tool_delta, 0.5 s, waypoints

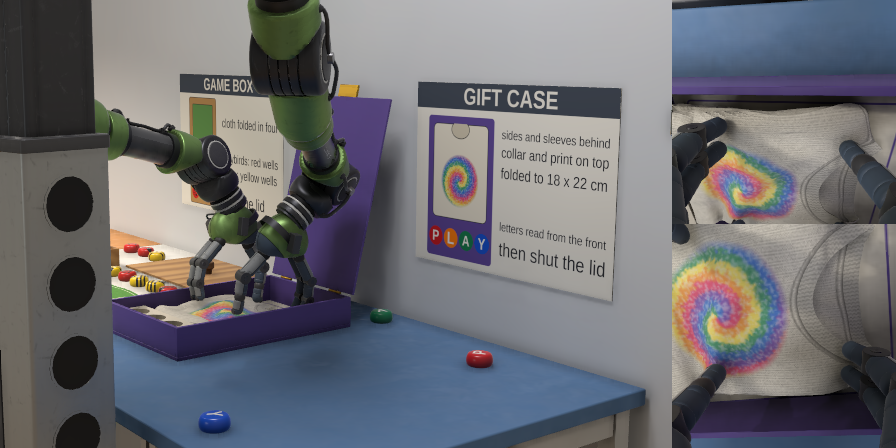R -107 408 1711, -18 98 3, 82 13 56, 101, tips 0 -60 146, 12 58 147, -12 57 147. L -186 408 1808, -8 98 -17, 84 16 51, 98, tips 0 58 145, 12 -57 146, -12 -58 147. Base. Camera 454, 0 16 99, 100 0 0

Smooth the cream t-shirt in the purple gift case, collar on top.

R500496494500500500463t500520500i500479500m500478500 L500497494500500500459t500478500i500522500m500522500 B500500500
